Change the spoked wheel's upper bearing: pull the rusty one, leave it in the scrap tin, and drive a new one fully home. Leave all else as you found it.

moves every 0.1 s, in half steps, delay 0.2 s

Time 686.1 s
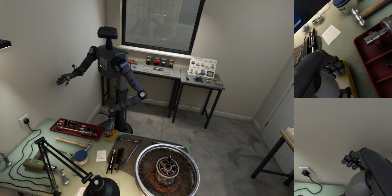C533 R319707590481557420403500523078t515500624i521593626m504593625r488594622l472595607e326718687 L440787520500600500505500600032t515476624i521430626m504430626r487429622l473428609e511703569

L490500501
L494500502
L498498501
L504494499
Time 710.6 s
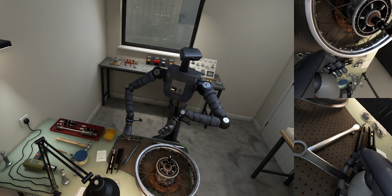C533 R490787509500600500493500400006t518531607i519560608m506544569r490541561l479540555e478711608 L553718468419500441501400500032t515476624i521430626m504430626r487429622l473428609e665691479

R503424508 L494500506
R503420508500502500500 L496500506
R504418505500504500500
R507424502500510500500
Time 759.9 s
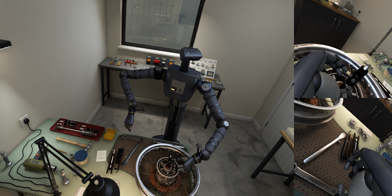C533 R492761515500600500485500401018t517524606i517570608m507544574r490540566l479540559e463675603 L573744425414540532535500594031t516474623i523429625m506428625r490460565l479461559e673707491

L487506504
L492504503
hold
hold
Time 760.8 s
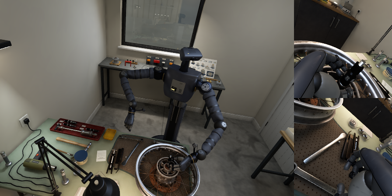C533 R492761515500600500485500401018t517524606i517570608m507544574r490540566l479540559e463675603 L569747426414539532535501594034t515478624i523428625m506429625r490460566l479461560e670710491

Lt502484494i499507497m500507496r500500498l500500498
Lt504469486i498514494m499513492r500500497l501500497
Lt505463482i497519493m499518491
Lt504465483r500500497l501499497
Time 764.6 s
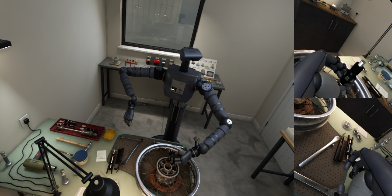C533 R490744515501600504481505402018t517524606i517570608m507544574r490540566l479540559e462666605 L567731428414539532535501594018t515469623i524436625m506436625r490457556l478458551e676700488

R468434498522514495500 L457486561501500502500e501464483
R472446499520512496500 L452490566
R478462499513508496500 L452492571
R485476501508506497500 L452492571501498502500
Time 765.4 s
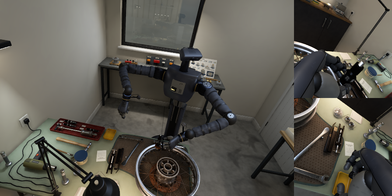C533 R480724515509597524469526409018t517524606i517570608m507544574r490540566l479540559e462655602 L548725455413537531534501594018t515469623i524436625m506436625r490457556l478458551e671679478

L459496560
L466496549
L476496535
L487496523
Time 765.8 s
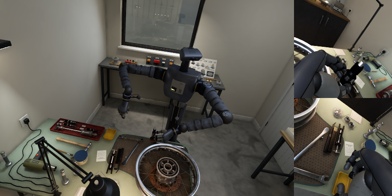C533 R480724515509597524469526409018t517524606i517570608m507544574r490540566l479540559e463655602 L539725469413538531533500594018t515469623i524436625m506436625r490457556l478458551e661674474

L495496510501500502500
hold
hold
hold
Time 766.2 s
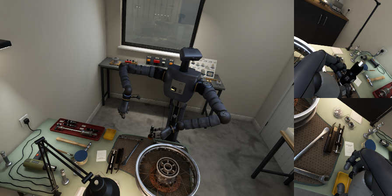C533 R480724515508597524469526409018t517524606i517570608m507544574r490540566l479540559e463655602 L536724473412537531533500594018t515469623i524436625m506436625r490457556l478458551e656673473

hold
L501498502 B500500503
B500500509
B500500516
B500500523
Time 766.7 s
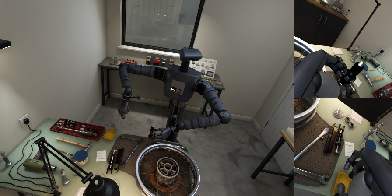C533 R480724514508597524469526408018t517524606i517570608m507544574r490540566l479540559e462655602 L536724473412537531533500594018t515469623i524436625m506436625r490457556l478458551e657674473

R504500499 L504498499500498500500 B500500529
B500500535
B500500540
B500500546
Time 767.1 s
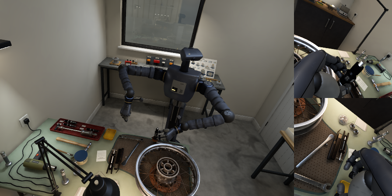C533 R487724505507597525476526406018t517524606i517570608m507544574r490540566l479540559e462655593 L546724468410537523525500597018t515469623i524436625m506436625r490457556l478458551e665674477

R502498499 B500500551
B500500556
B500500560
L504498501 B500500565
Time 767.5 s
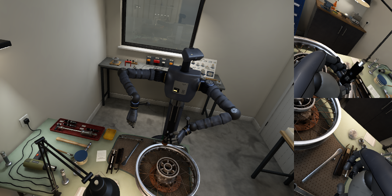C533 R502724489503597525490526404018t517524606i517570608m507544574r490540566l479540559e464655573 L566724461408537509510500599018t515469623i524436625m506436625r490457556l478458551e681673487

B501500569
B501500572
R503500501 B500500575
B500500577
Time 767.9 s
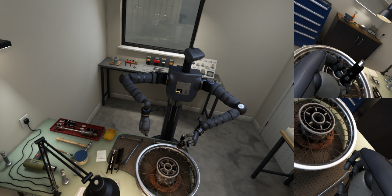C533 R526724470498597525510526404018t517524606i517570608m507544574r490540566l479540559e472655546 L594724456408537490490500599018t515469623i524436625m506436625r490457556l478458551e701673504

B500500580
R501498502 L501498502 B500500581
B500500583
B500500583
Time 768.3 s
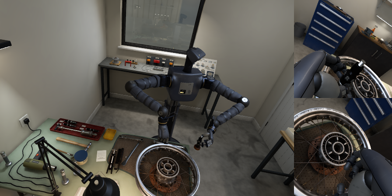C533 R558724456491597524533526409018t517524606i517570608m507544574r490540566l479540559e487655516 L628724459413537468466500594018t515469623i524436625m506436625r490457556l478458551e720673530

B500500583
B500500583
B500500582
B501500580
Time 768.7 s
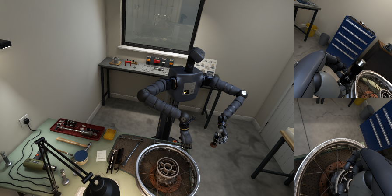C533 R596724449486597521555526420018t517524606i517570608m507544574r490540566l479540559e511655490 L662725470423537447443500582018t515469623i524436625m506436625r490457556l478458551e733674562

B501500578
B500500576
Lt507465483i497521492 B500500573
B500500570
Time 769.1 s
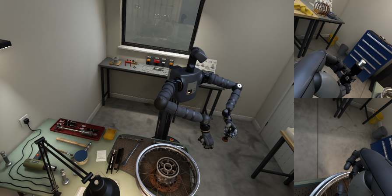C533 R632724452481597517573526436018t517524606i517570608m507544574r490540566l479540559e541655470 L692725488439537430425500566018t515469623i524436625m506436625r490457556l478458551e737674596

B500500566
B500500561
B500500557
L497498499 B500500552
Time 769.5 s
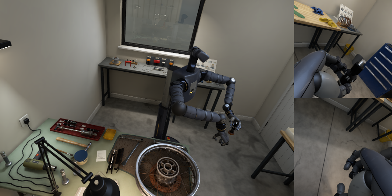C533 R662724462478597513585526453018t517524606i517570608m507544574r490540566l479540559e569655460 L712724509455537419413500548018t516469623i525436625m506436625r490457556l478458551e734674625

B500500547
B500500541
R497500499 B500500536
B500500529
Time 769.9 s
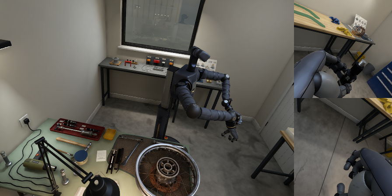C533 R682724472476597509591526467018t517524606i517570608m507544574r490540566l479540559e592655456 L724724527468537413406500534018t516469623i525436625m506436625r490457556l478458551e727674646

R497500499 B500500523
L497498499 B500500517
R496498499 L497498497 B500500511
hold
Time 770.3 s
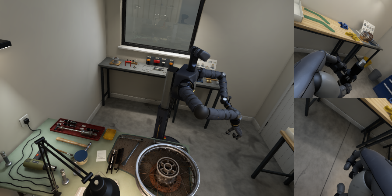C533 R692724479475597507593526475018t517524606i517570608m507544574r490540566l479540559e605655456 L730724538476537410403500526018t516469623i525436625m506436625r490457556l478458551e722674657

B497500501
L500498500 B491500500
B483500500
R494496502500500500500 B475500500
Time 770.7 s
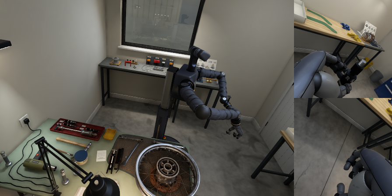C533 R693724481475597507594526476018t517524606i517570608m507544574r490540566l479540559e607655456 L730725540477537410403500525018t516469623i525436625m506436625r490457556l478458551e721674660

B468500500
B462500500
B456500500
B450500500
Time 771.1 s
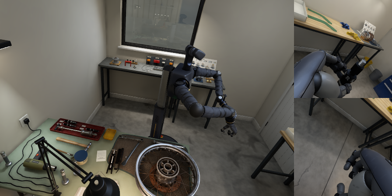C533 R682724486475597507594526476018t517524606i517570608m507544574r490540566l479540559e598655460 L719725545477537410403500525018t516469623i525436625m506436625r490457556l478458551e711674664

B445500500
B441500500
B437500500
Lt505464483i496521491m499518492 B434500500
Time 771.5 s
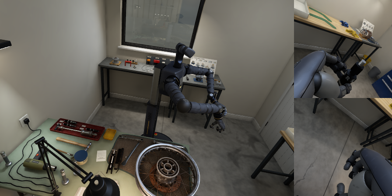C533 R661724495475597507594526476018t517524606i517570608m507544574r490540566l479540559e578655469 L698725554477537410403500525018t516469623i525436625m506436625r490457556l478458551e691674673

B432500500
B431500500
B430500500
B430500501
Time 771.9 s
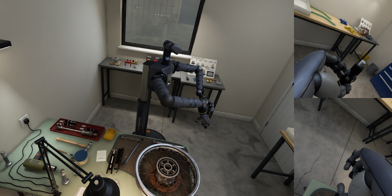C533 R634724507475597507594526476018t517524606i517570608m507544574r490540566l479540559e552655481 L671725567477537410403500525018t515469623i525436625m506436625r490457556l478458551e665674685

B431500501
B433500501
B436500500
B439500500
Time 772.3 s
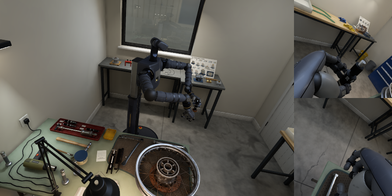C533 R605724521475597507594526476018t517524606i517570608m507544574r490540566l479540559e523655494 L642724580477537410403500524018t515469623i525436625m506436625r490457556l478458551e636674698

B443500500
B448500500
B453500500
B459500500
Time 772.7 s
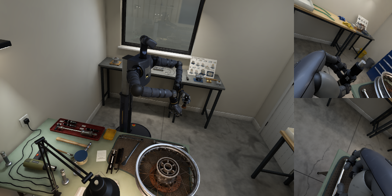C533 R581724531475597507594526476018t517524606i517570608m507544574r490540566l479540559e498655505 L618724591477537410403500524018t515469623i525436625m506436625r490457556l478458551e611674709

B466500500
B473500500
B479500501
B487500501
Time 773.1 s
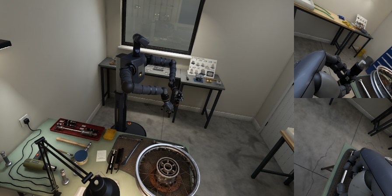C533 R565724539475597506594526476018t517524606i517570608m507544574r490540566l479540559e482655513 L602724598477537410403500524018t515469623i525436625m506436625r490457556l478458551e594674717

B494500500
B499500496
B500500490
B500500481
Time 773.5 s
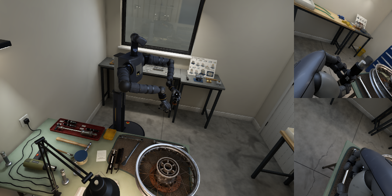C533 R561724541475597506594526476018t517524606i517570608m507544574r490540566l479540559e476655516 L598724600477537410403500524018t515469623i525436625m506436625r490457556l478458551e588674720

B500500472
B500500464
R496500499 L497498497 B500500457
L499498498500502500500 B500500450
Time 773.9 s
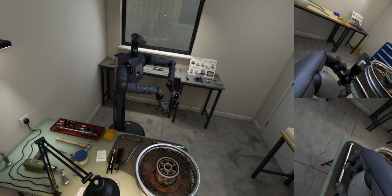C533 R554724535475597508592526470018t517524606i517570608m507544574r490540566l479540559e469655516 L594724591471537412405500531018t515469623i525436625m506436625r490457556l478458551e592674714

L499498498 B500500443
R497500499 L498498501 B500500438
B500500433
L496498501 B500500428
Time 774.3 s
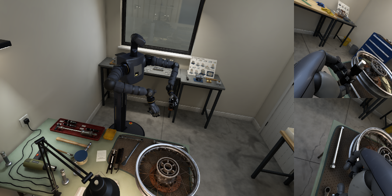C533 R533724523477597512586526456018t517524606i517570608m507544574r490540566l479540559e447655517 L582725572457537418412500547018t515469623i525436625m506436625r490457556l478458551e599674694

B500500424
Lt507464483i495522491m499518491 B500500422
B500500421
B500500420
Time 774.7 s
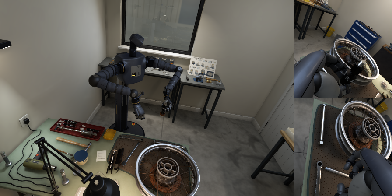C533 R501724512480597517574526438018t517524606i517570608m507544574r490540566l479540559e417655526 L560725549439537430424500565018t515469623i525436625m506436625r490457556l478458551e604674665

B500500419
B500500420
B500500422
R499498503 Lt503464483i500522491m501515493 B500500425
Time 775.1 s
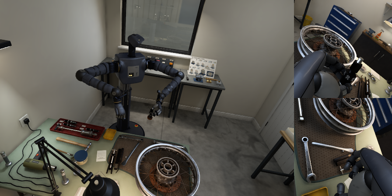C533 R465724509485597521556526421018t517524606i517570608m507544574r490540566l479540559e387655543 L531725530424537447443500582017t518469624i521435625m505438624r490457556l478458551e603674632

B500500429
B500500433
B500500438
B500500444
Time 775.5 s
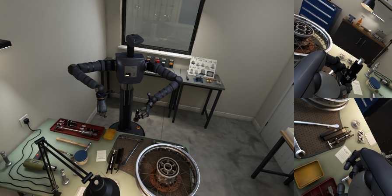C533 R435724513490597524539526412018t517524606i517570608m507544574r490540566l479540559e363655565 L504725520415537463460500592018t517469624i523436625m506437625r490457556l478458551e593674602

R502500499 B500500451
L503498501t503464483 B500500458
B500500465
R503498501 B500500473
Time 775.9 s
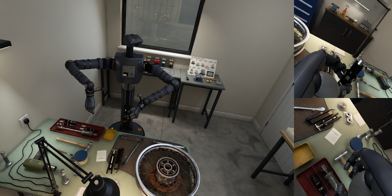C533 R408724522495597525521526406018t517524606i517570608m507544574r490540566l479540559e349655585 L478725516409537480479500598018t517469624i524436625m507437625r490457556l478458551e582674581

L503498501 B500500482
B500500491
R504500501 L504498501
hold
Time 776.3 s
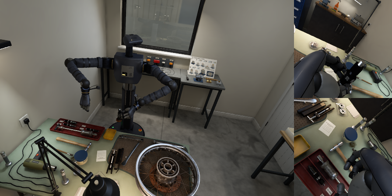C533 R399724527497597526514526404018t517524606i517570608m507544574r490540566l479540559e343655596 L467724516408537487486500599018t515469624i524436625m507436625r490457556l478458551e575674571

hold
hold
hold
hold
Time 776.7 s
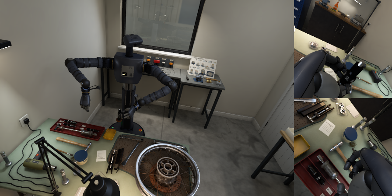C533 R399724527496597526514526404018t517524606i517570608m507544574r490540566l479540559e343655596 L468724516408537487486500599018t515469623i524436625m507436625r490457556l478458551e575674571

L491496503500504500500
L475494506500510500500
L456490508500516500500e481506487
L438488510500522500500e471512482
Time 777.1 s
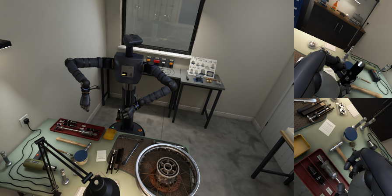C533 R399724527496597526514526404018t517524606i517570608m507544574r490540566l479540559e343655596 L467724516408537488487500599018t515469623i524436625m507436625r490457556l478458551e575674571

L425488514500530500500m499518491
L417492517500534500500
L429500513500530500500e452512476
L452508508500520500500e463512483
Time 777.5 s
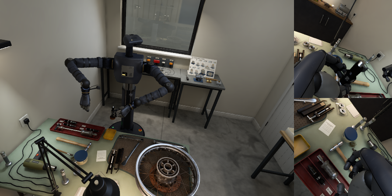C533 R399724527496597526514526404018t517524606i517570608m507544574r490540566l479540559e343655596 L452722520407537508508500600018t515469624i524436625m507436625r490457556l478458551e568676567

L475514500498514501500e476514491
L487520498498510501500e482518496
L492526496500506500500e489534504
L494532496500504500500e494558515
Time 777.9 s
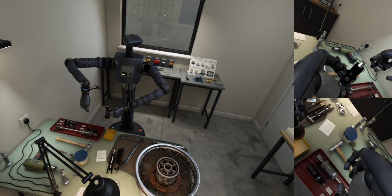C533 R399724527496597526514526404018t517524606i517570608m507544574r490540566l479540559e343655596 L442725521410537521523500597018t515469624i524436625m508436625r490457556l478458551e560679563

L500534494500502500500e500576525
L503532497500502500500e501582534
L506526498e500580538
L507528496e496586546
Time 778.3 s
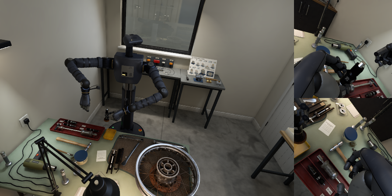C533 R399724527496597526514526404018t517524606i517570608m507544574r490540566l479540559e343655596 L441732520410537525526500596018t515469624i524436625m508436625r490457556l478458551e558691566

L509528495e490578546
L509522495e485566543
L510530499t507464483i497520492m497518491e483562544
L511532501e482556542
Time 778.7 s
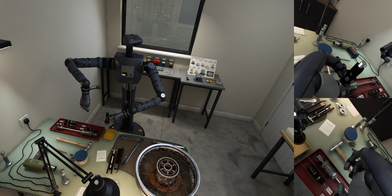C533 R399724527496597526514526404018t517524606i517570608m507544574r490540566l479540559e343655596 L442738519411538525527500596018t514469624i524436625m508436625r490457556l478458551e557708575

L511532501499498503500e480550540
L513530500e480540536
L511528501500498500500e483532531
L509526501e485526524
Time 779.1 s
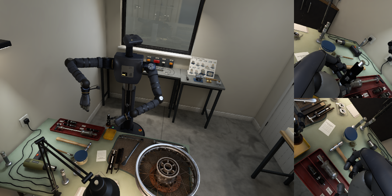C533 R399724527496597526514526404018t517524606i517570608m507544574r490540566l479540559e343655596 L445746519410537524526500597018t515469624i524436625m505437625r490457556l478458551e553720584

L505518503e489518518
L505510503e495510510
hold
hold
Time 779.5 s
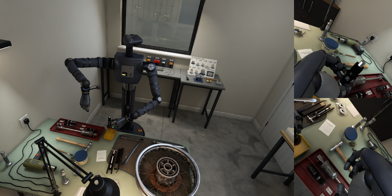C533 R399724527496597526514526405018t517524606i517570608m507544574r490540566l479540559e343655596 L446751519410537523525500597018t515469624i524436625m505437625r490457556l478458551e549726590

hold
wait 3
L500496500
hold
hold
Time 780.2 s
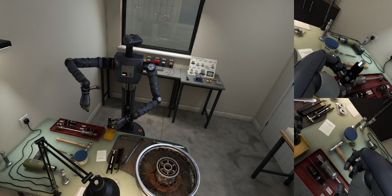C533 R399724527496597526514526404018t517524606i517570608m507544574r490540566l479540559e343655596 L446751519410537524525500597018t515469624i524436625m505437625r490457556l478458551e549727590

hold
Rt500500501i500501502m500500501
Rt501495508i499507510m499500510
Rt501483516i501520517m498509531
Rt500472516i502526514m499538546
Rt498471509i505523506m500554540
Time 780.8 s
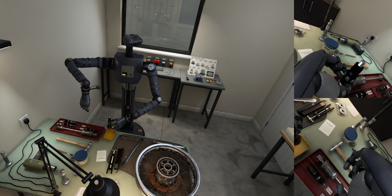C533 R399724527496597526514526404023t517521611i516575615m506543580r490540566l479540559e343655596 L446751519410537523525500597018t515469624i524436625m505437625r490457556l478458551e549727590

Rt499480501i506512501m501546521
Rt498490498i505508499m502528503
Rt499496499m501515499
hold
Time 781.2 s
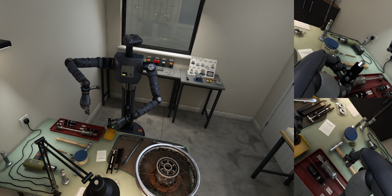C533 R399724527496597526514526404094t516490624i522603625m505595626r490540566l479540559e343655596 L446751519410537523525500597018t515469624i524436625m505437625r490457556l478458551e549727590

hold
hold
R503494501500502500500t500503501i500497501m500497500 L501506502
R506488500500506500500t500511501i500489501m500488500 L501514502
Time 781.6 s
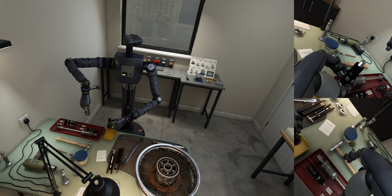C533 R399724527496597526514526404096t515488623i524606624m506606625r490540566l479540559e343655596 L446751519410537523525500597018t515469624i524436625m505437625r490457556l478458551e549727590

R518488498500516500500t500511501i500488501m500488500 L501524502
R530494494500526500500t500512500i500489500m500488500 L500534500
R542504492500538500500t500512500i500490499m500488500 L500546500
R553516493500548500500t500513500i500489500m500488500 L500554500
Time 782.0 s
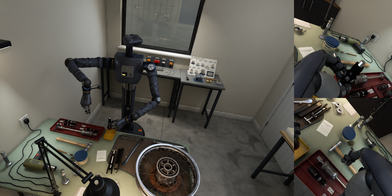C533 R402722527499597526506526404082t515498624i524594626m506595625r490540566l479540559e344654595 L446755520410537524525500597018t515469624i524436625m505437625r490457556l478458551e548728592

R559524493500554500500t500514500i500489500m500488500 L502552499
R563528492500556500500t500512500i500488500m500488500e559502436 L500548500
R564530489500558500500t500501500i500499500m500499500e565502436 L500538500
R562532490500558500500t500505500i500497500m500497500r500500499l500500499 L501532502
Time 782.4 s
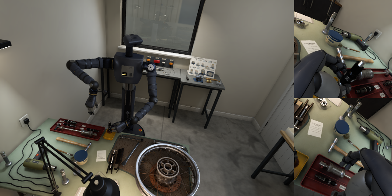C533 R414726525509596525470526408053t515513624i524581626m506581625r490540566l479540559e352654585 L446767519410537524525500597018t515469624i524436625m505437625r490457556l478458551e541732595

R563532492501558502500t500502500i500496500m500496500r499500500l500499500 L502524499t505464483i496521491m500517492
R563530492500560500500i500495500m500495500 L500516500
R563530492498558501500i500499500m500499500l500500501 L500512500
R561528494498556501500t500509499i500496499m500497499r500501499l500500499 L500508500
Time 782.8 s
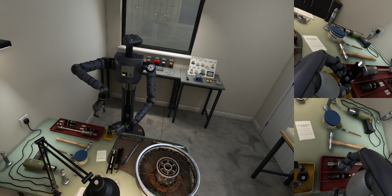C533 R428733522518597519434526430042t515518624i524575626m506575625r490540566l479539559e367657571 L446774519410537524525500597018t515469624i523436625m506437625r490457556l478458551e535734596

R555524494500550500500t500502500i500499500m500499500r500501500l501500500e570522470 L500504500
R545522496500542500500t500504500i500496500m500497500r500500499e559514476 L501504502
R530516496500528500500t500497500i500501500m500500501r500500501l500500501e542512486
R518508498500518500500t500498500
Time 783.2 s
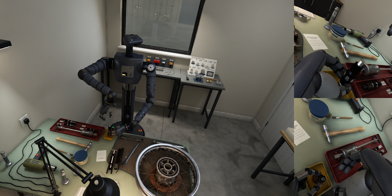C533 R441739520524597510411526462035t515523624i524573625m506573625r490540566l479539559e383663563 L446776519410537523525500597018t515469624i522436625m506437625r490457556l478458551e533734597

R508502499m500501500
R503502501
R500506500
R500516500
